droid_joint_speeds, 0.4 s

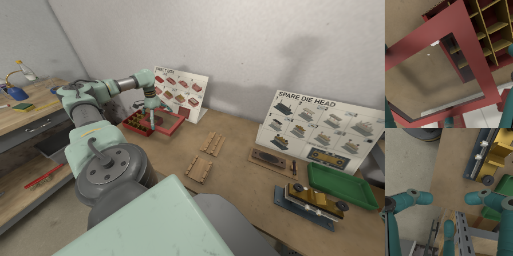R joints 92 43 -77 110 143 -130 105, 460 -201 1040, 0 0 -100, 98 17 0, 53, tips 0 -35 136, 30 18 136, -30 17 136. L joints 92 99 -97 86 122 -101 -47, 278 676 925, 1 -1 -100, -42 91 -1, 142, tips 0 97 137, 87 -48 136, -86 -49 136. Torso joints 370. Base. Head 52 43. Camera 76 67 1410, 45 57 -69, 79 -62 0

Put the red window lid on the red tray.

[0.00, 0.00, 0.00, 0.00, 0.00, 0.00, 0.00, 0.62, 0.000, 0.000, 0.000, 0.000, 0.000, 0.000, 0.000, 0.000, 0.000, 0.01, -0.06, -0.07, -0.98, 0.11, 0.04, -0.94, 0.00, 0.000, 0.000, 0.000, -0.005, 0.000, 0.000, 0.003, 0.000, 0.002, 0.000, 0.000, 0.000, 0.000, 0.00, 0.00]
